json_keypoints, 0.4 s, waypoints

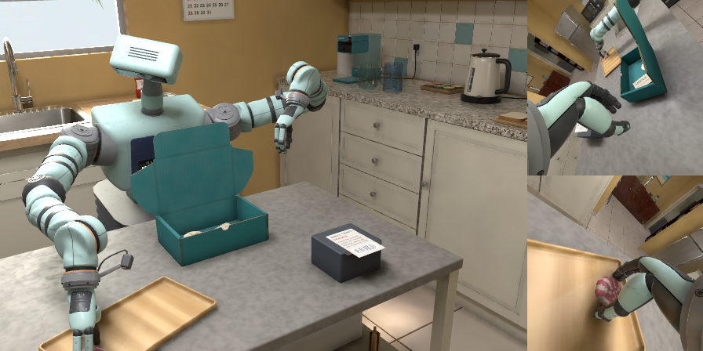R 771 -381 17, 0 1 -100, 90 -43 0, 64, tips 12 1 105, 18 77 106, 3 78 105. L 457 244 206, 0 0 -100, -51 86 0, 26, tips 13 -20 104, 18 -58 105, 3 -58 105. Base. Camera 1549 -487 605, -80 49 -34, 53 85 -3
{"right": {"points": [771.6, -381.8, 136.8, 733.5, -363.2, 17.0, 809.2, -399.0, 16.7], "thumb": [12.4, 1.4, 104.6], "index": [17.7, 77.3, 105.5], "middle": [3.4, 78.2, 104.8]}, "left": {"points": [457.5, 244.3, 326.4, 445.9, 263.6, 206.3, 469.1, 223.9, 206.4], "thumb": [13.0, -19.8, 104.3], "index": [17.5, -58.3, 105.4], "middle": [3.4, -58.4, 105.4]}, "base": [0.0, 0.0, 0.000]}

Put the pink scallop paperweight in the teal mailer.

{"right": {"points": [772.2, -382.0, 134.9, 738.8, -365.8, 15.2, 803.8, -396.5, 14.5], "thumb": [12.6, 7.6, 104.6], "index": [17.7, 70.7, 105.5], "middle": [3.3, 72.4, 105.3]}, "left": {"points": [457.7, 244.5, 326.4, 446.0, 263.6, 206.3, 469.3, 223.9, 206.5], "thumb": [13.2, -19.5, 104.4], "index": [17.3, -58.6, 105.4], "middle": [3.4, -58.4, 105.5]}, "base": [0.2, -0.2, 0.000]}
